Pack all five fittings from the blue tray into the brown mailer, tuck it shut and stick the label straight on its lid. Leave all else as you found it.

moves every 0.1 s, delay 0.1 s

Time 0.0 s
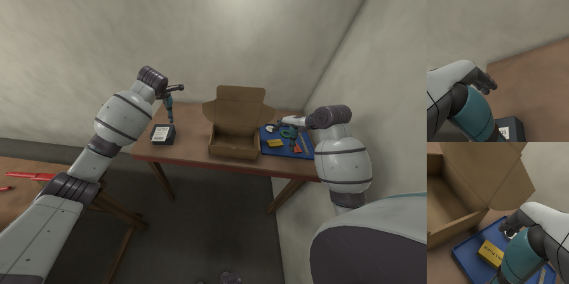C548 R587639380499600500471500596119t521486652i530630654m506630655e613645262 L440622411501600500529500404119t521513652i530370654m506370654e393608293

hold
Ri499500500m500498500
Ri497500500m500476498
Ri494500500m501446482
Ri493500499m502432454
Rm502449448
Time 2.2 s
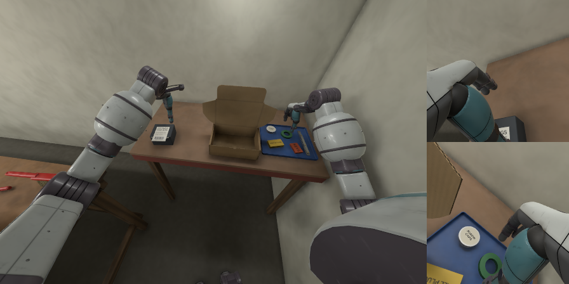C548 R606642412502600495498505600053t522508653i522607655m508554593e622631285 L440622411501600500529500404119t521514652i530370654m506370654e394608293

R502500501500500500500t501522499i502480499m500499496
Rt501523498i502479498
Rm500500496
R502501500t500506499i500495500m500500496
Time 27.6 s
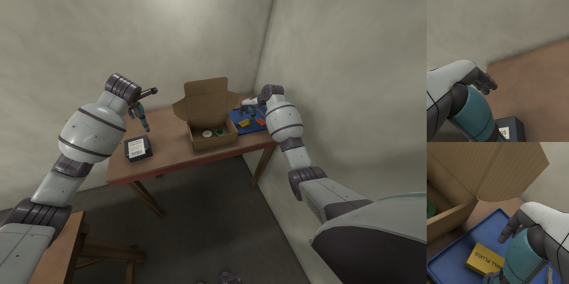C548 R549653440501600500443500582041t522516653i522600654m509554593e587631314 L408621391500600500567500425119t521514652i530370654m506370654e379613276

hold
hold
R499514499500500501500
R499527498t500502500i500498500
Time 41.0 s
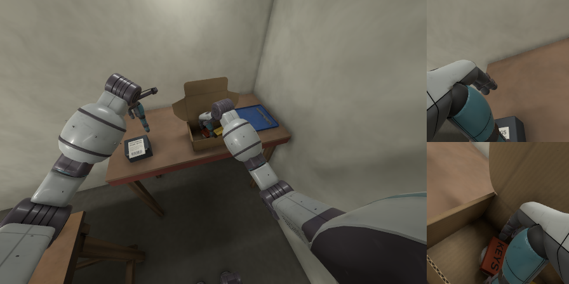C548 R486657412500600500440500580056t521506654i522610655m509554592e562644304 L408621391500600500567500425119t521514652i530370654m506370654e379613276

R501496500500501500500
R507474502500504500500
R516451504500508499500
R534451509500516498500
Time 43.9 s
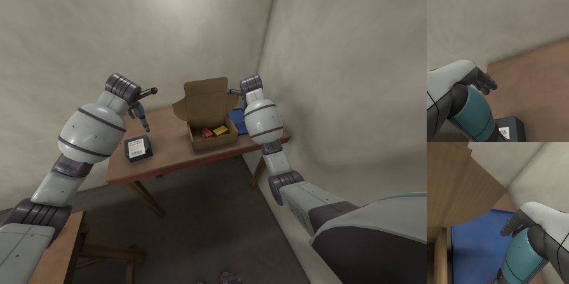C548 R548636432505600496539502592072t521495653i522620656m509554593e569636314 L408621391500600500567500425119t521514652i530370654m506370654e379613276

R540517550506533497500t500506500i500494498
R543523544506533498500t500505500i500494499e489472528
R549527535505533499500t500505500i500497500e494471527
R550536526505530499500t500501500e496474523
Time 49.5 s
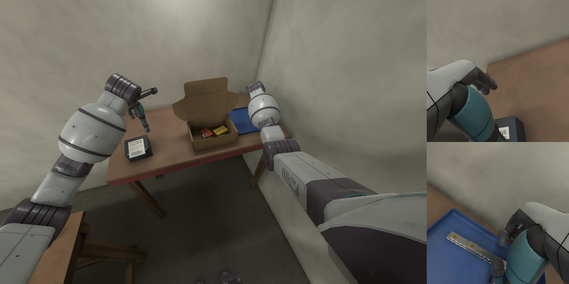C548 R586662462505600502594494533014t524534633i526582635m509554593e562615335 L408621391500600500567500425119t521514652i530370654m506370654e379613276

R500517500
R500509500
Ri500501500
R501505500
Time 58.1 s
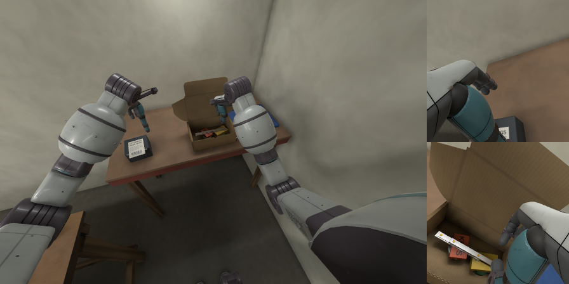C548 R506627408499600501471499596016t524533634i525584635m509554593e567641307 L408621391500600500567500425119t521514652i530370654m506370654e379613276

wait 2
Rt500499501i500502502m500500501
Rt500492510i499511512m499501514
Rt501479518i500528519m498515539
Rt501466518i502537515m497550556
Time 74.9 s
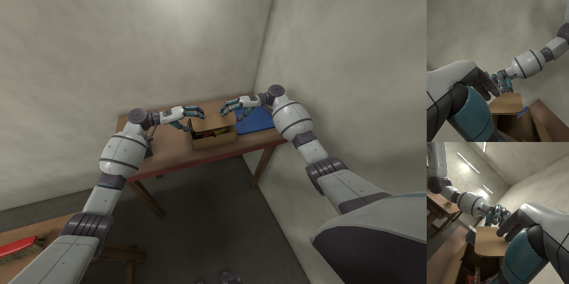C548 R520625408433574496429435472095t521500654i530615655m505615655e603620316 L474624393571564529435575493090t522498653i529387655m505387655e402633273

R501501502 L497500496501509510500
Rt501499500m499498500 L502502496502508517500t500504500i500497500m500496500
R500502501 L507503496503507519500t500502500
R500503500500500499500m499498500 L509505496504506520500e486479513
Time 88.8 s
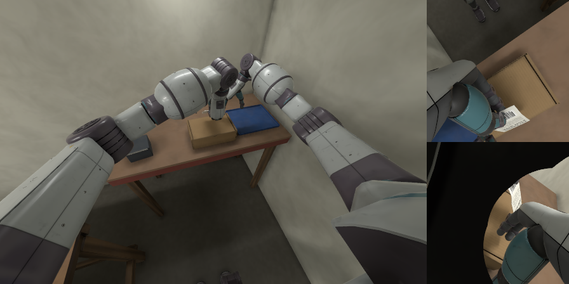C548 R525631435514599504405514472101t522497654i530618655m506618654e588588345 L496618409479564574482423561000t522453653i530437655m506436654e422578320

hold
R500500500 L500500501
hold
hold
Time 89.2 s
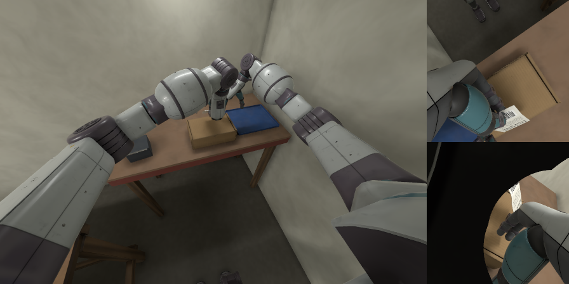C548 R525631435513599503405514472101t522497654i530618655m506618654e587588344 L496618409479564574482423561000t522453653i530437655m506436654e422579320

hold
L500514501501497497500
L499527502501495495500m500504498
R500501500 L499533499501497496500
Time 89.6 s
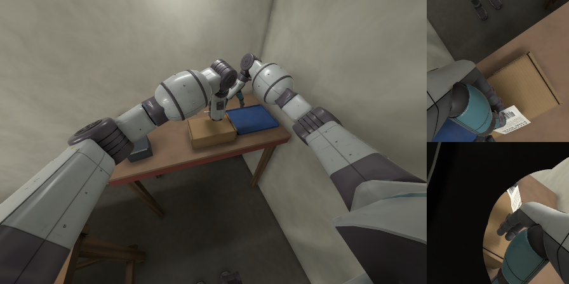C548 R525631435513599504405514472101t522497654i530618655m506618654e587588345 L496622409479564574478423560000t522453653i530437655m506436654e422580319

L500527497e496512494
L502524493
L503520490500500500500
L503519489
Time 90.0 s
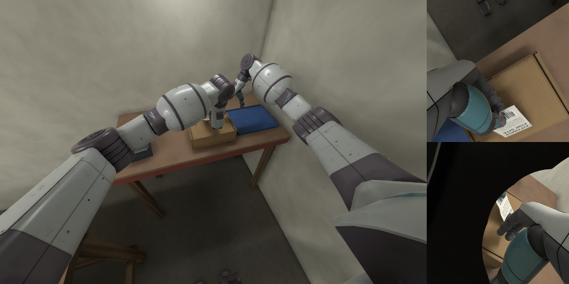C548 R525632435513599504405514472101t522497654i530618655m506618654e587588345 L497634407479564574475423559000t522453653i530437655m506436654e421586317

L502515491
L501508495
hold
hold
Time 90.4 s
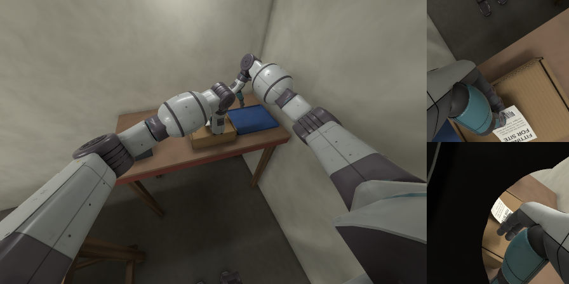C548 R525632435513599503405514472101t522497654i530618655m506618654e587588344 L497639404479564574475423559000t522453653i530437655m506436654e420590315

hold
L500501500
hold
L499501500
L499500499
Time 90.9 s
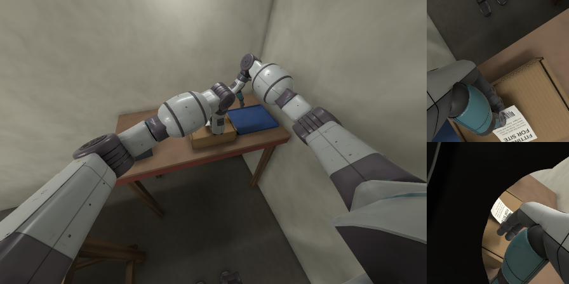C548 R525632435513599503405514472101t522497654i530618655m506618654e587588345 L497639404479564574475423559000t522453653i530437655m506436654e420590315

hold
hold
hold
R483502493
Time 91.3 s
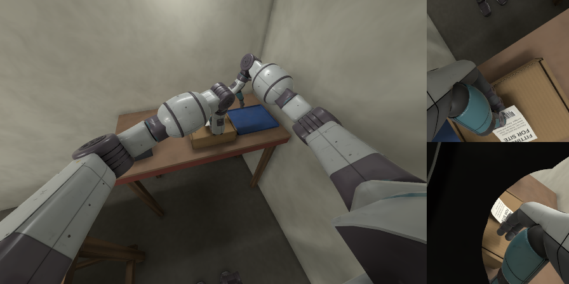C548 R525632435513599503405514472101t522497654i530618655m506618654e587588345 L497639404479564574475423559000t522453653i530437655m506436654e419590315

R465505486
R456506482
R459506484e491509499
R472512488
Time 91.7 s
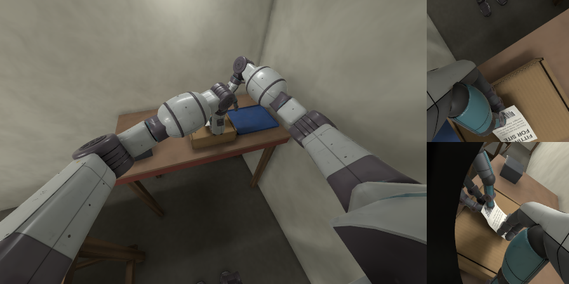C548 R514633430514599504405514472101t522497653i530618655m506618654e584592344 L497639404479564574475423559000t522453653i530437655m506436654e419591315

R487518494
R496517498
R500512500
R500509500
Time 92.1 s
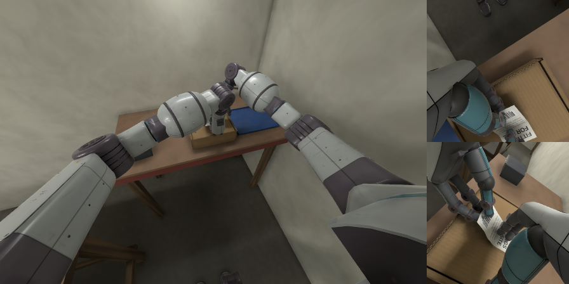C548 R506639426514599504405514472101t522497653i530618655m506618654e582595343 L497639404479564574475423559000t522453653i530437655m506436654e419590315

R500509499i500499500
Ri501499500
hold
hold
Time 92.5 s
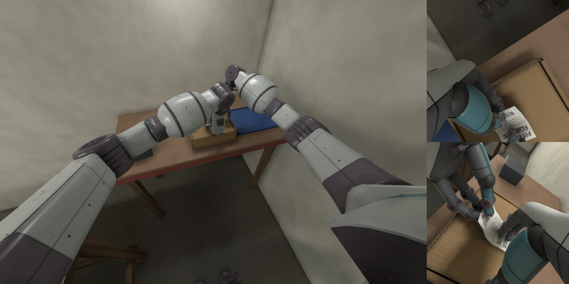C548 R505640427512599503405512472100t522497653i529619654m506617654e582596343 L497639404479564574475423559000t522453653i530438655m506436654e420591315

Ri502499500m500502501
hold
hold
Rm500503501 L500499502
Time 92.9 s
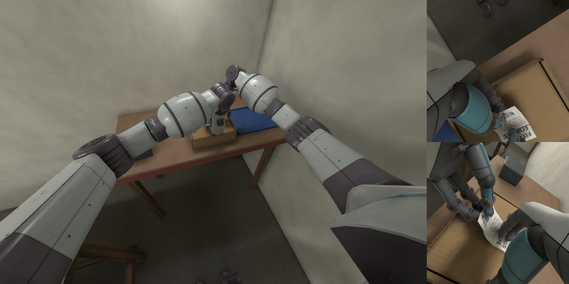C548 R505640427511599503405511472100t522497653i529618654m506617654e582596343 L497639404479564574475423559000t522453653i530438655m506436654e419591315

Ri502499501 L500498503
Rm499504501
Ri503499501
hold
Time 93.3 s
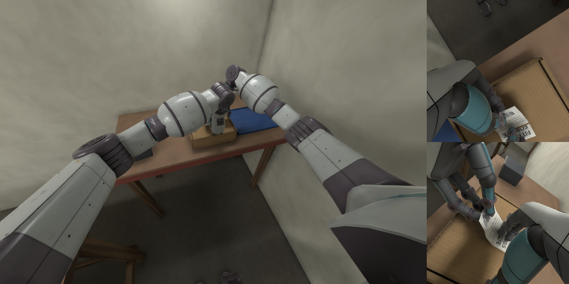C548 R505640427511599504405512472100t522497653i529618655m506617654e582596343 L497638404479564574475423559000t522453653i530438655m506436654e420590315

Rm499504501
Ri502498500 L499500502t501495499i500503499m500502499
L499500503t501500500i500501500m500501500
L499501504t500501500i500499500m500499500
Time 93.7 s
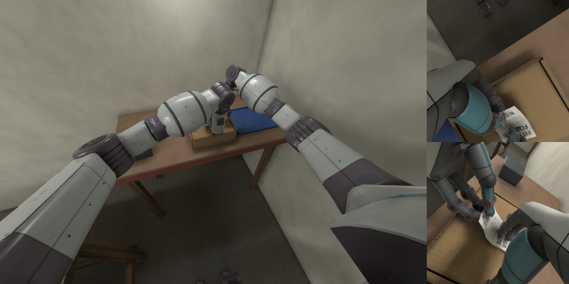C548 R505640427511599504405511472101t522497653i530619655m506618655e582596343 L497638404479564574475423559000t522454653i530438655m506436654e420590315

Ri502498500 L499501504i500499500m500499500
Rm500503500 Lt500500499i500498500m500499500
Ri501499500 Lt500499499i500495501m500498500
L499501502t500502499i500489501m500494500
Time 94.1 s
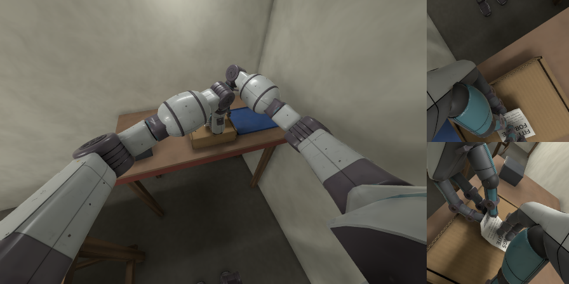C548 R505640427511599504405511472100t522497653i531618654m505618655e582596343 L497638405479564574475423559001t521458654i530439654m506435654e420590315

Lt500505499i500480500m500491500
Lt500506499i500479498m500491500
R501507500500500497500i500499501 L500500501t500503500i500481497m500494501
Lt500500501i500494500m500497501
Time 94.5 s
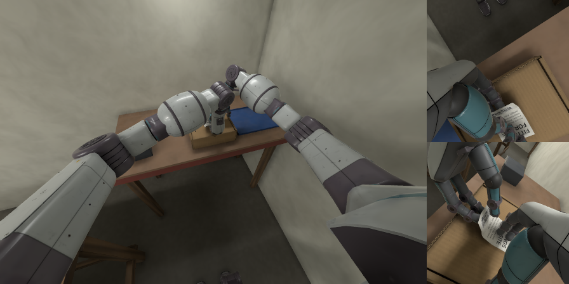C548 R505640427511599504405512472101t522497653i531618654m505618654e582596343 L497638405479564574475423559020t521462653i530420654m506425654e420590315

Ri499499501 Lt500498500i500505501
Ri499499500m501503501 Lt500498500i500509502
hold
Ri499500499 Lm499501499
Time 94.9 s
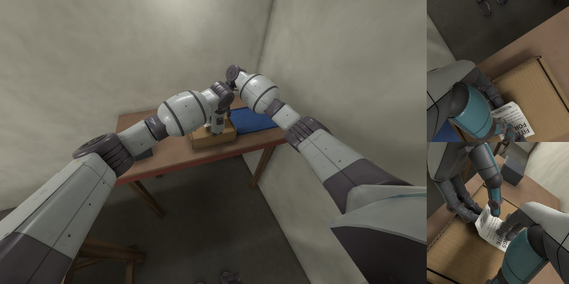C548 R505640427511599504405512472100t522497653i531618655m505619654e582596343 L497638405479564574475423559019t521461653i530420655m506422655e420590315

hold
hold
Ri500501500 L501502501
hold
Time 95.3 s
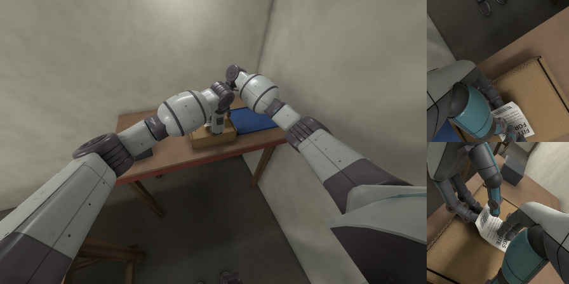C548 R505640427511599504405512472100t522497653i530617654m506618654e582596343 L497638405479564574475423559017t521461653i530423655m505423654e420590315

hold
hold
Rm500503502 L500500499
L501500496m501500500
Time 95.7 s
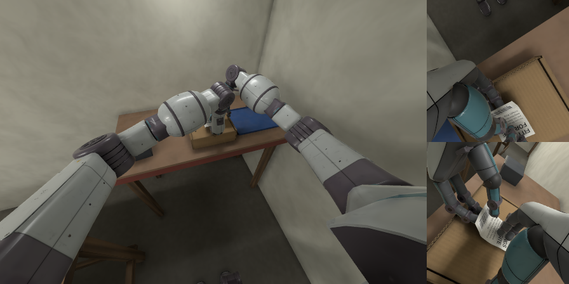C548 R505640427511599504405512472101t522497653i530618654m506619654e582596343 L497639405479564574475423559017t521461653i530423655m505423654e420590315

L501500495
L502500495m501501500
L503499494
L504498492
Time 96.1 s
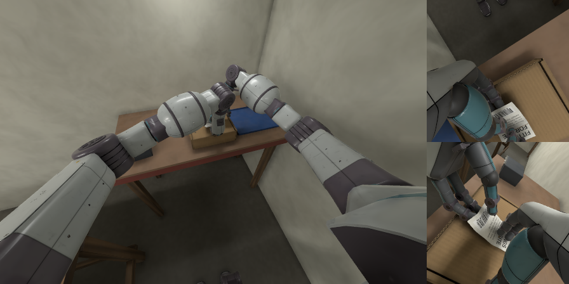C548 R505640427511599504405511472100t522497653i530618654m506618655e582596343 L497638403478564574475423559017t521461653i530423655m506423655e419591315

L504498490m500502499
L505499488
Rm498504500 L506499486m499501498
L505500486
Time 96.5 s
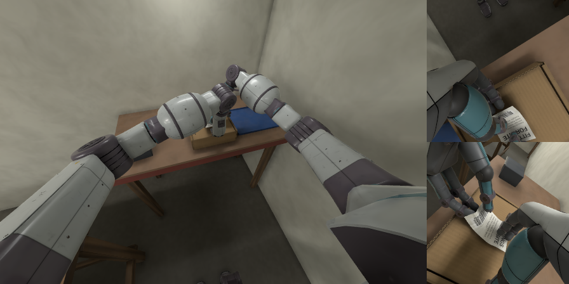C548 R505640427511599504405511472101t522497653i530618654m507619655e582596343 L498638400478564574475423559017t521461653i530423655m506424655e418591314

Rm499502500 L503500491
L500501498m500499501
Rm499501501
hold
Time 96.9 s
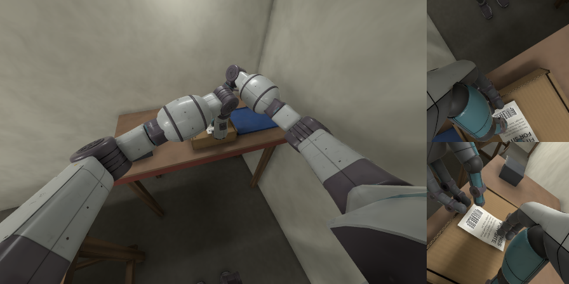C548 R505640427511599504405512472101t522497653i530618654m506620654e582596343 L500637396479564574475423559016t521461653i530423655m505424654e417592314

Rm499500501
hold
R502506501 L491500500498501500500
R503505501 L476498498495502501500
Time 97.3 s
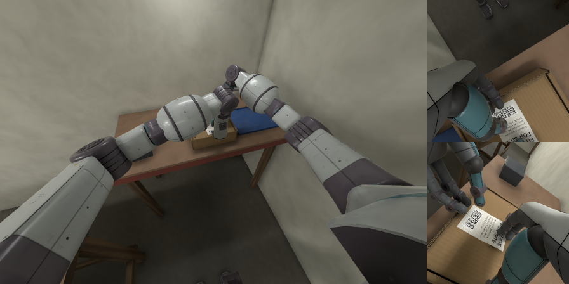C548 R505640427511599504405512472101t522497653i530618654m506619654e582596343 L500637396479564574475423559017t521461653i530423655m506424655e417592314

R503504501m499499501 L463497497494503502500
L459498498493503502500
Rm499497501 L460501502495502501500
Rm499497501 L463504507
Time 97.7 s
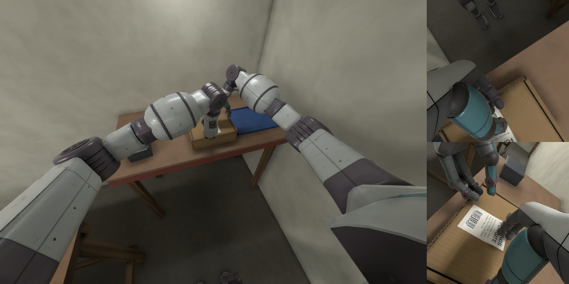C548 R506640426512599504405512472102t522497653i530618654m506621654e583596343 L486636394480569570479428566017t521461653i530423655m506424655e408590311

Rm499496501 L472508508499500501500
L486511506
Rm500495501 L497511503
L501510502
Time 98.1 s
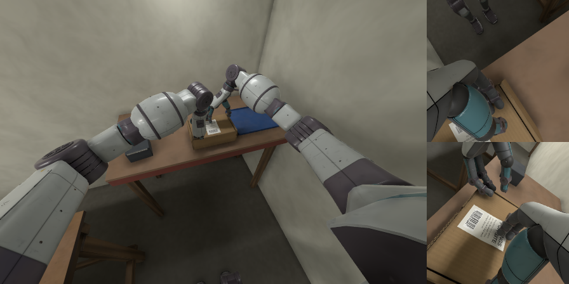C548 R506640427512599504405512472102t522497653i530618654m505620655e583596343 L475639397480570568480429568017t521461653i530423655m506424655e402590308

R502505503 L501506501
R501505505m500495500
R500505507m500495500
R500505509 Lm500497500
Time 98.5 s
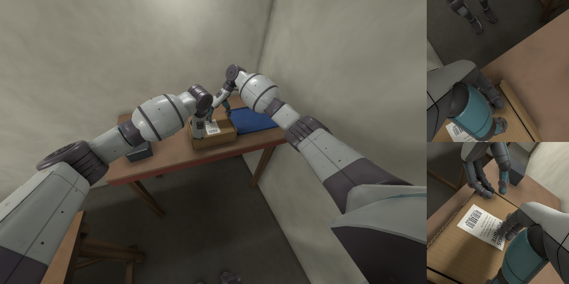C548 R506640427512599504405512472101t522497653i530618654m506618655e581596343 L474641397480570568480429568016t521461653i530423655m506426654e402591308

R500504507 Lm500497501
Rm499499501 Lm500496501
Rm499500501
R501504502m498501501 L500503501500500500500m500495501
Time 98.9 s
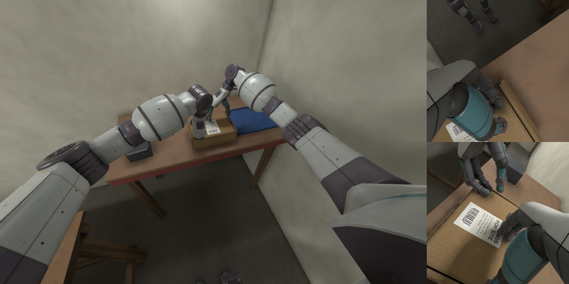C548 R505640429512599504405513472099t522497653i530618654m507615655e579595344 L474641397480570568480429568016t521461653i530423655m506426654e402591308

Lm500495502
R502504499m498502501
R504504492 Lm500494502
R505504487m499503500 Lm500494502
R506505484m501503500
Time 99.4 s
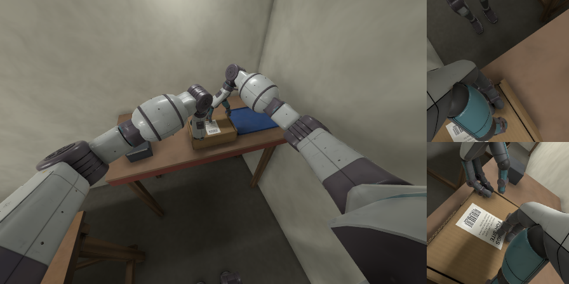C548 R506640427512599504405513472099t522497653i530618654m503616655e581596343 L475641397481571568480429568016t521461653i530423655m506426654e402591308

R505505483m502504500 Lm500493502
R505504483
R505504483m503506501 L500503502
R505505483m503507501 Lm499494502
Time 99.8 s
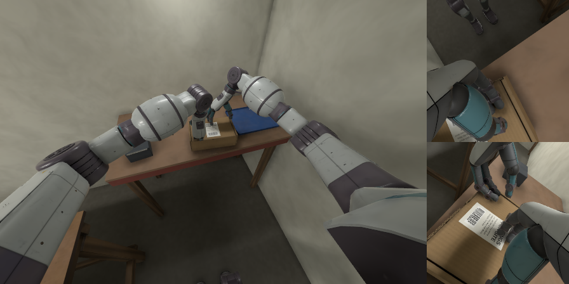C548 R508640421512599505405513473099t522497653i530618654m502614654e588599340 L474641397481571568480430568016t521461653i530423655m506424654e402591308

R505505482m504508500 Lm499494503
R505505482m504508500
R505505482m505509500
R504505483m506509500 Lm499494502
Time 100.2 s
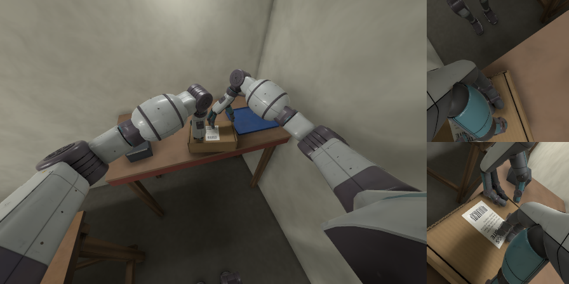C548 R510640414512599505404513474100t522497654i530618654m504616654e594601336 L474641397481571568480430568017t521461653i530423655m506424655e402591308

R504505483
R505505483
R507505487m504507501 Lm499493502
R512505496m504507501
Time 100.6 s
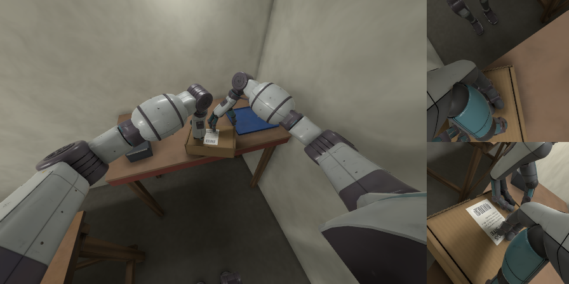C548 R512640407512599505404513474101t522497654i530618654m506618654e600603332 L475641397481571568480430568016t521461653i530423655m506424655e402591308

R514505503e505494500
R514506508
R509506513m504496501
R502506519m501492501
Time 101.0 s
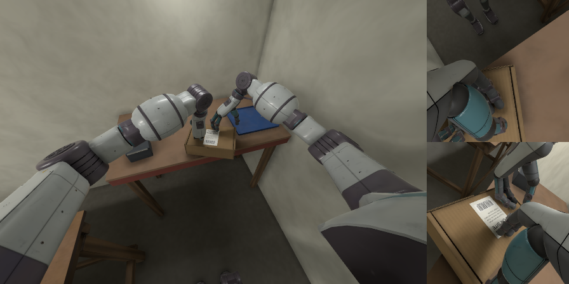C548 R517641410511599504405512473107t522497654i530618654m511631654e602601332 L474641397481571568480430568017t521461653i530423655m505424655e402591309

R497505523m500488501
R496505524m499488501 Lm500493502
R496505523m498490501
R496505524m497492501
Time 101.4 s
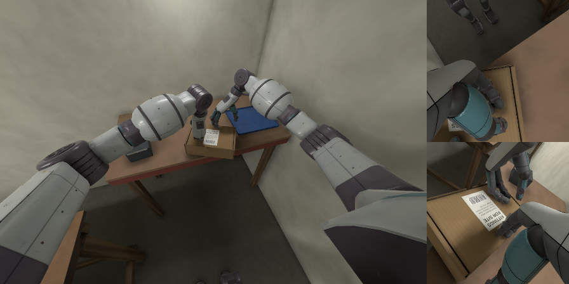C548 R515641417511599503405512471102t522497654i530618654m512620654e596600336 L474641397481571568480429568016t521461653i530423655m505424655e402591308

R493504521m496494501
R489504515m496501500
R484504508i498499500m497503500
R481504501m498504500
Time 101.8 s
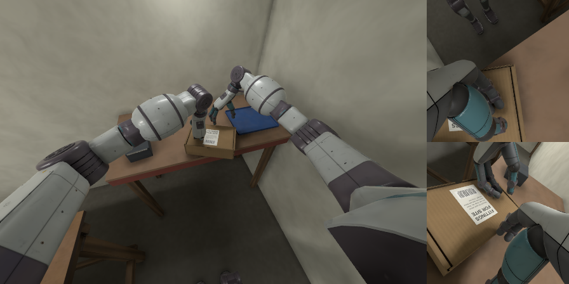C548 R511641424512599503405512471098t522497654i531617655m507615655e588598341 L474641397481571568480429568016t521461653i530423655m506424655e402591308

R479503497i499501500
R479503495
R484504490i501507500
R492504484i502511499
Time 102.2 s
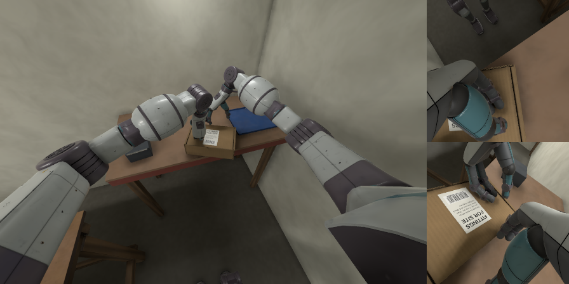C548 R503641423513599504405514473096t522497654i527609655m506618655e583598342 L474641397481571568480430568017t521461653i530423655m506424655e402591308

R499504478i503516499
R504505477i504516498
R506505477i504516498 Lm500493502
R505505476i507515497e518505491
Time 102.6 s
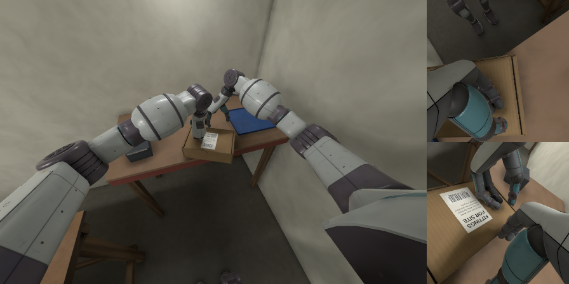C548 R503641415513599505404513474098t522497654i525614656m506618655e588601338 L474641397481571567480430569017t521461653i530423655m506424654e402591308

R505505476i508514497e518504491
R504505476i510512497
R503505481 Lm499492502
R501505489
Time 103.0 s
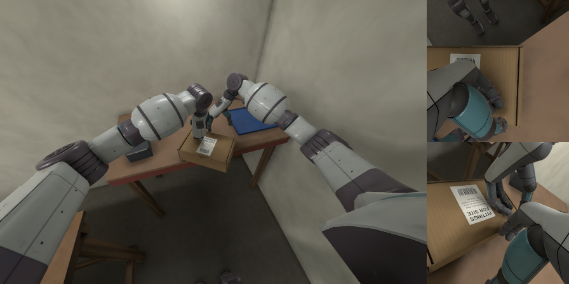C548 R506641406512599505404513475101t522497654i527620654m506618655e596603334 L475640396481572567480430569016t521461653i530423655m506424654e402591308

Ri509507499
Ri508505499
Ri508505499 Lm498492503
R500500497i508504499
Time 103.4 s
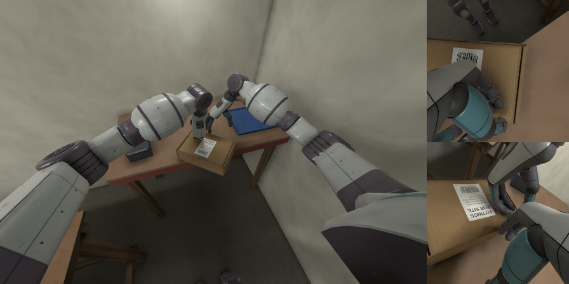C548 R506641405512599504404513475102t522497654i529621654m506618655e598604333 L475640396481572567480430569017t521461653i530423655m506424654e402591308

R501492498
R505489494499495499500i507503500
R513492486500492499500i499498501
R520498479500490499500i494494502 Lm500492503
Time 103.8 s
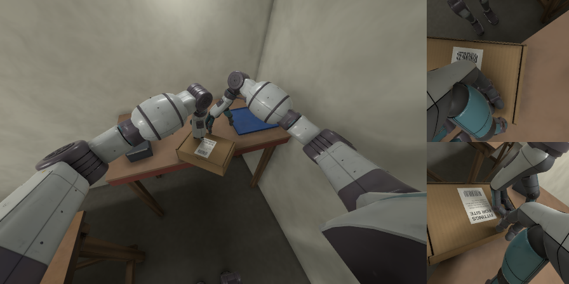C548 R508637403513599504405514471104t522497654i537625653m506618655e599603333 L475640397481571567480430569017t521461653i530423655m505424654e402591308

R522500476499490500500i494494501
R521500476499491500500
R521500477499491500500i498498500 Lm500492503
R516503483499492500500
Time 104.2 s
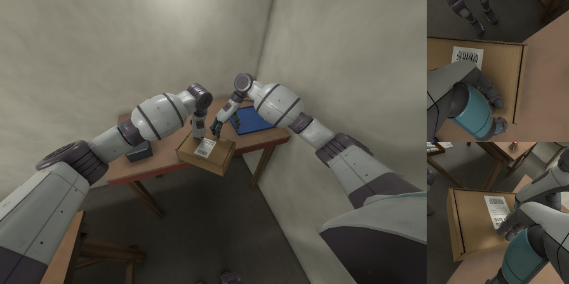C548 R517637392512599507411514457100t522497654i531618655m506618655e608602328 L475640397481571568480430568017t521461653i530423655m506424655e402591308

R508509492
R502513499
R500512501
R499508502 Lm499493502
